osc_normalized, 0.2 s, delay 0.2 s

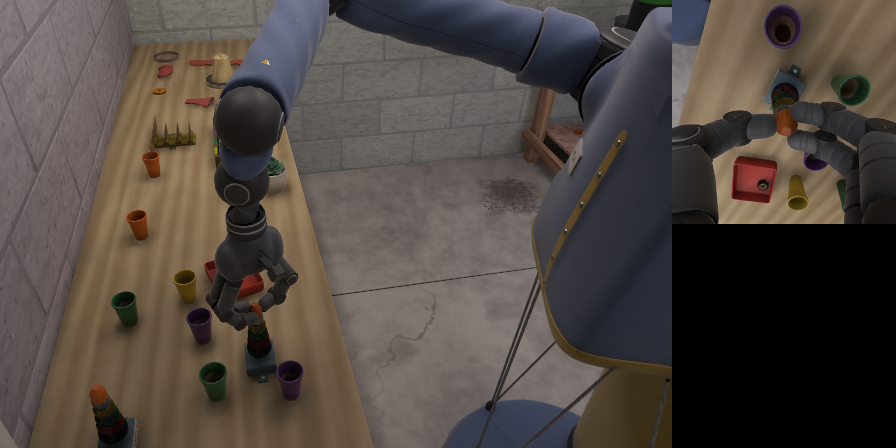R 660 166 875, 0 0 -100, 71 70 1, 10, tips 0 -17 158, 15 16 161, -15 14 160. Camera 431 787 1556, 12 -79 -60, -99 -15 1

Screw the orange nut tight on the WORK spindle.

[-0.004, -0.003, 0.002, -0.002, -0.005, 0.371, 0.80, 0.000, -0.018, 0.003, 0.000, 0.019, -0.005, 0.000, 0.019, -0.005]
